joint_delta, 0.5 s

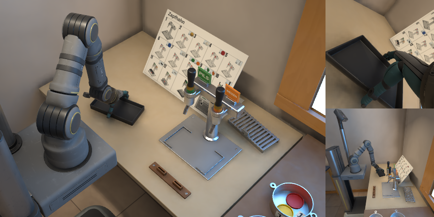R joints -29 43 0 132 13 -32 -2, 389 173 13, 0 0 -100, 95 30 0, 81, tips 13 -26 94, 18 98 99, 4 97 101. Torso joints 577. Base. Camera -259 -740 1198, 48 48 -73, 72 -70 1

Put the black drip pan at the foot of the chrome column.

Rt500499500i500500501m500491504 B500500500
